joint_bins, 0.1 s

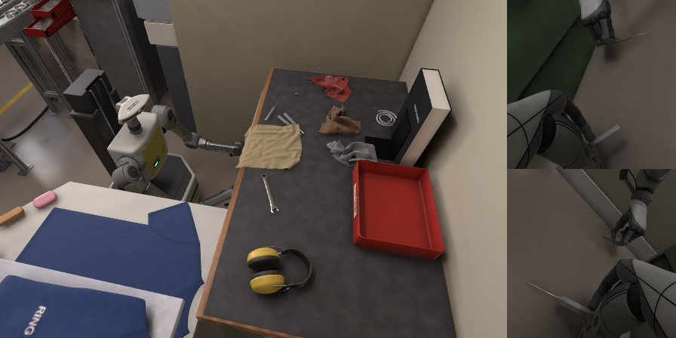R joints 37 5 -49 61 58 -53 -61, 595 74 42, 14 1 -99, -10 100 -1, 0, tips 18 41 123, 19 62 124, 7 49 68, -11 47 60. L joints 8 21 -1 84 47 -63 -55, 567 363 42, 8 7 -99, -67 75 0, 0, tips 18 -40 123, 19 -62 124, 7 -49 68, -11 -46 61. Torso joints 158. Base. Camera 911 -971 1820, -14 61 -78, 98 21 -1

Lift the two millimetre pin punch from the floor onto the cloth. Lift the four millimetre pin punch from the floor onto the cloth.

128 128 128 128 128 128 128 0 128 128 128 128 128 128 128 128 128 128 128 128 128 128 128 128 128 128 128 0 128 128 128 128 128 128 128 128 128 128 128 128 128 128 128 128
